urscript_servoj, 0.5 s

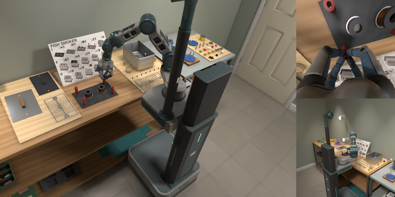R joints 26 -77 32 101 4 38 18, 503 261 82, 14 9 -99, 85 49 17, 13, tips 0 -16 157, 17 0 157, 0 16 156, -15 0 157. Torso joints 593. Base. Camera -636 827 1063, 55 -48 -68, -59 -80 9
servoj([0.4462, -1.3401, 0.5520, 1.7707, 0.0731, 0.6599, 0.3222])
rq_move(234)
set_thumb([0.000, -0.016, 0.157])
set_index([0.017, 0.000, 0.157])
set_middle([0.000, 0.016, 0.156])
set_ring([-0.015, 0.000, 0.157])
set_torso([0.593])
set_base([0.000, 0.000, 0.0000])

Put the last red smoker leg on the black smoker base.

servoj([0.4433, -1.3364, 0.5933, 1.7778, 0.0703, 0.6125, 0.3258])
rq_move(255)
set_thumb([0.000, -0.003, 0.150])
set_index([-0.004, 0.000, 0.144])
set_middle([0.000, -0.004, 0.145])
set_ring([0.007, 0.000, 0.144])
set_base([0.000, 0.000, -0.0002])
